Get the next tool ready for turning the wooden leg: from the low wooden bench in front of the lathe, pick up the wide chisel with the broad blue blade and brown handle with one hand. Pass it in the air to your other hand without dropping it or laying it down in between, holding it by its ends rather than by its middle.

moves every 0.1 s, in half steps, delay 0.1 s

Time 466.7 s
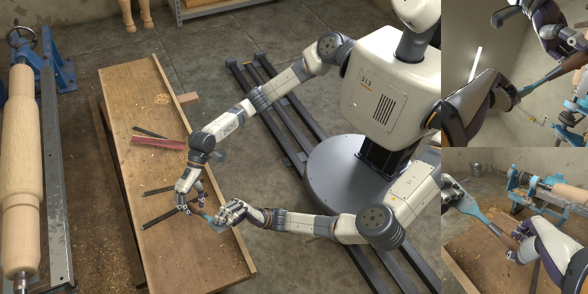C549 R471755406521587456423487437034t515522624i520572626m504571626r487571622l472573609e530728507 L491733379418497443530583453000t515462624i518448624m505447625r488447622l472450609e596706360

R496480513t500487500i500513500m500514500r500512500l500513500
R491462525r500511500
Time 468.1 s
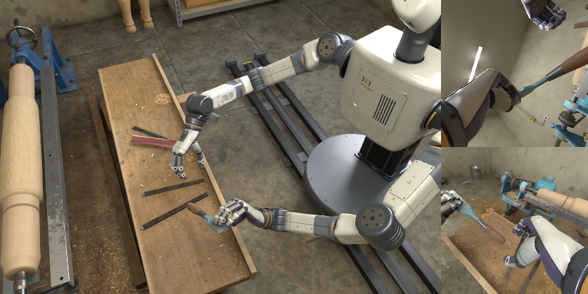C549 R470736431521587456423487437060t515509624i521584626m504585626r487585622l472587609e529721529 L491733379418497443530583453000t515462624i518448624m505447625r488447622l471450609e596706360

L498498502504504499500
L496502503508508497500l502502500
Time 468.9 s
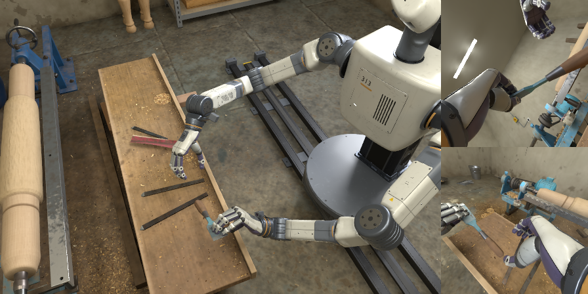C549 R469736431521587456423487437060t515509624i521584626m504585626r487585622l472587609e529721529 L489746381410509458528587459000t515462624i518448624m505447625r488447622l472450610e597710362

L498546502
L500540500504500497500
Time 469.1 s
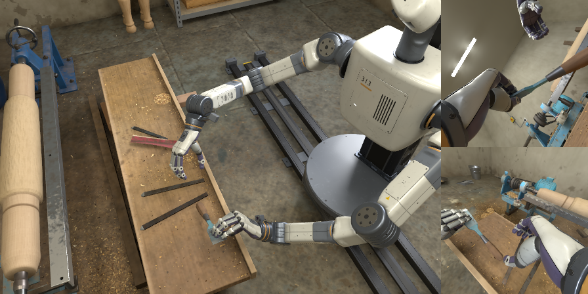C549 R469736431521587456423487437060t515509624i521584626m504585626r487585622l472587609e529721529 L489752381409510460528587460000t515462624i518448624m505447625r488447622l472450610e597713365

L501538494513494492500
L504544487524488487500
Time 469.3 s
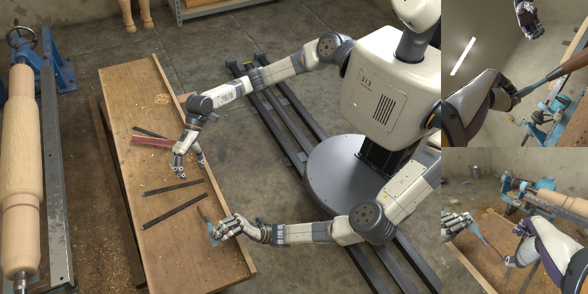C549 R469736431521587456423487437060t515509624i521584626m504585626r487585622l472587609e529721529 L489756381409511460529587460000t515462624i518448624m505447625r488447622l472450610e597716368

L506548483534486481500
L506550483538486479500t503463480i501517492m500510495
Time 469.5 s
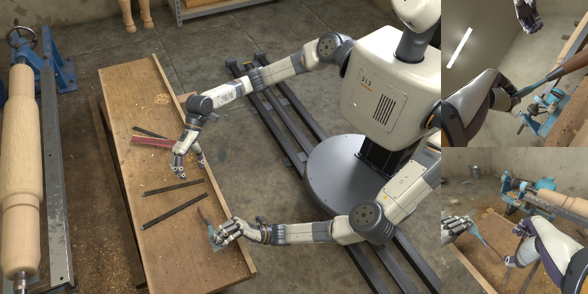C549 R469736431521587456423487437060t515509624i521584626m504585626r487585622l472587609e529721529 L490763379413523457537589473000t515462624i518448624m505447625r488447622l472450610e598719370

L504548483538488479500
L504548487538490479500i500515492
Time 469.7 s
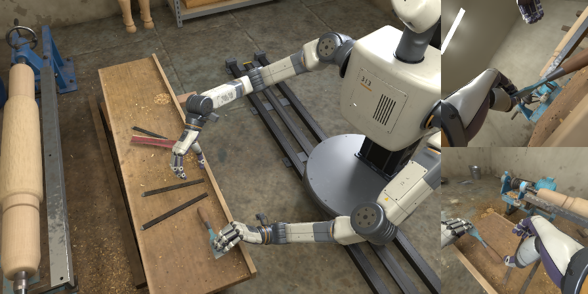C549 R469736431521587456423487437060t515509624i521584626m504585626r487585622l472587609e529721529 L490768377417535457545588487000t515462624i522448625m504447625r488447622l472450609e600720370

L502548488536492479500i498513494r500504498l502501499
L503546490536494479500i497510495
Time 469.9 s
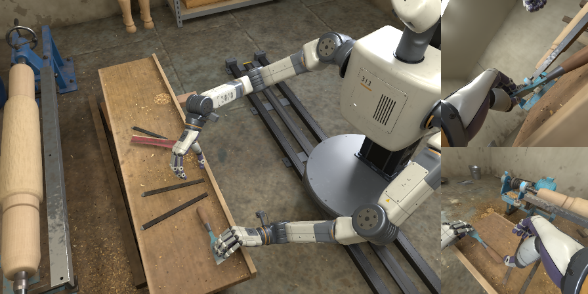C549 R470736431521587456423487437060t515509624i521584626m504585626r487585622l472587609e529721529 L491772376420544458550587496000t515462624i524448624m504447625r488447622l472451609e600721370

L501542492534494481500
L501532494530496484500t503464481i499515493l502502499
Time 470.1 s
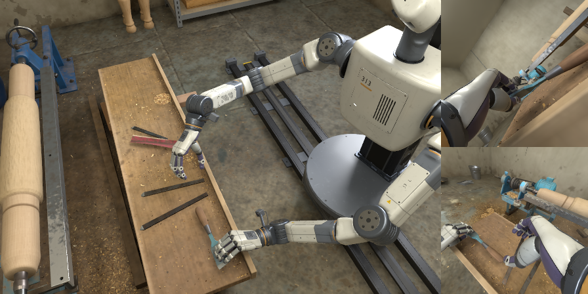C549 R470736431521587456423487437060t515509624i521584626m504585626r487585622l472587609e529721529 L491778375425556464557582510000t515461624i522447625m504447625r487447621l473450609e602722369

L499524494523498487500
L499518494517498490500i497513494l501501499
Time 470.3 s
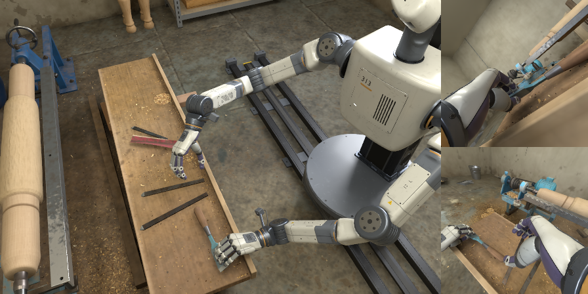C549 R470736431521587456423487437060t515509624i521584626m504585626r487585622l472587609e529721529 L491781375428561468560579516000t515461624i525447625m504447625r487448621l473451609e602722369

L500514498513498492500i494510496
L502508498
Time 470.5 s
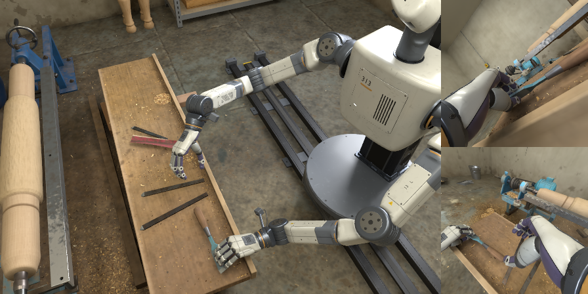C549 R470736431521587456423487437060t515509624i521584626m504585626r487585622l472587609e529721529 L491783375431566471563575521000t515461624i523447625m504447625r487448621l473451608e602722369

L500502498504500499500i496515494
L500500500i498518492
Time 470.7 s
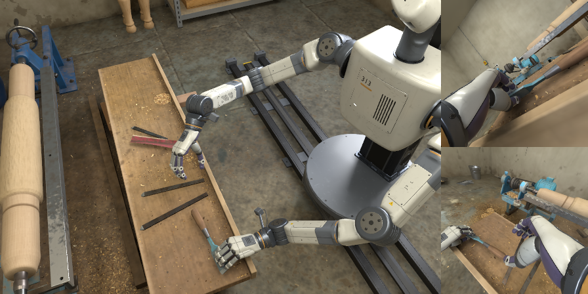C549 R470736431521587456423487437060t515509624i521584626m504585626r487585622l472587609e529721529 L491784374431567472563574522000t515460624i520445626m503447625r487448621l473451608e602722369

Li499520490l501500500
Li500521490
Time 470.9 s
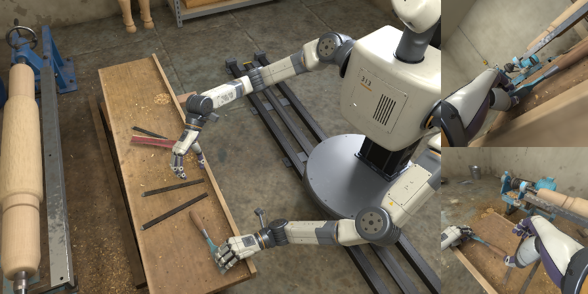C549 R470736431521587456423487437060t515509624i521584626m504585626r487585622l472587609e529721529 L491784375431567472563574523000t514460624i519446625m503447625r487448621l473451608e602722369

L500498500500500500500
Lt503466481i498518491r501502499l499500500
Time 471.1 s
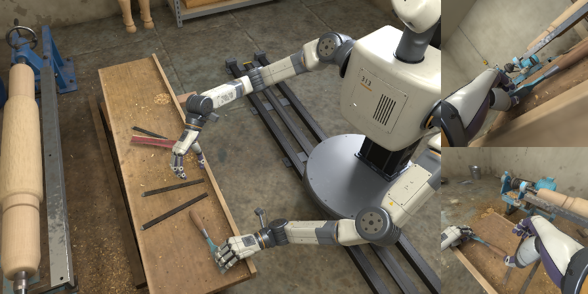C549 R470736431521587456423487437060t515509624i521584626m504585626r487585622l472587609e529721529 L491784375431567472563574523000t515460624i522446626m504447625r487448621l473450608e602722369

hold
L500498500t500481493i498509497m501505498r500501500
